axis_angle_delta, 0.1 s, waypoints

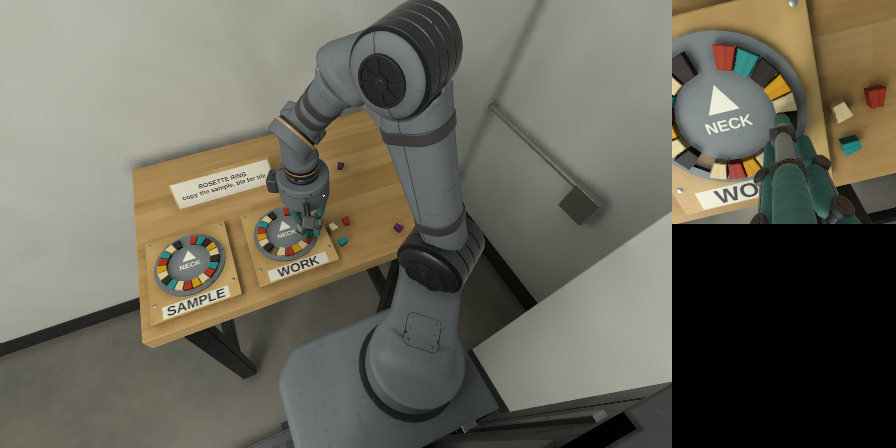R 420 47 38, 1 0 -100, 50 -87 0, 21. Base. Head -22 56. Camera 6 142 682, 52 -21 -83, -37 -93 0

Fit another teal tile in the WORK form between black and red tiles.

position: 0.0 0.1 0.0; rotation: -0.99 0.14 -0.02 0.6
base: 0.0 0.0 0.0
head: 0.1 -0.2
